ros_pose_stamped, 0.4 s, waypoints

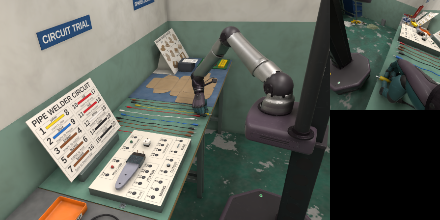R 438 -152 777, -33 -4 -94, -15 99 1, 1, tips 18 34 107, 19 57 109, 6 43 75, -10 40 66, -22 39 60. Base. Camera -59 1083 1591, 46 -73 -50, -86 -50 -7
pose: {position: {x: 0.4383, y: -0.1519, z: 0.7769}, orientation: {x: 0.077, y: -0.983, z: 0.009, w: 0.169}}
gripper: {position: 0.0010}
thumb: {thumb_x: 0.0176, thumb_y: 0.0342, thumb_z: 0.1067}
index: {index_x: 0.0187, index_y: 0.0571, index_z: 0.1085}
middle: {middle_x: 0.0064, middle_y: 0.0434, middle_z: 0.0746}
ring: {ring_x: -0.0100, ring_y: 0.0401, ring_z: 0.0655}
little: {little_x: -0.0216, little_y: 0.0392, little_z: 0.0596}
base: {forward: 0.0000, left: 0.0000, turn_left: 0.000}

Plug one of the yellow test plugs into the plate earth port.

pose: {position: {x: 0.4379, y: -0.1518, z: 0.7758}, orientation: {x: 0.079, y: -0.983, z: 0.011, w: 0.168}}
gripper: {position: 0.0000}
thumb: {thumb_x: 0.0181, thumb_y: 0.0393, thumb_z: 0.1032}
index: {index_x: 0.0195, index_y: 0.0505, index_z: 0.1047}
middle: {middle_x: 0.0063, middle_y: 0.0434, middle_z: 0.0716}
ring: {ring_x: -0.0099, ring_y: 0.0406, ring_z: 0.0630}
little: {little_x: -0.0206, little_y: 0.0392, little_z: 0.0576}
base: {forward: -0.0001, left: 0.0005, turn_left: 0.000}
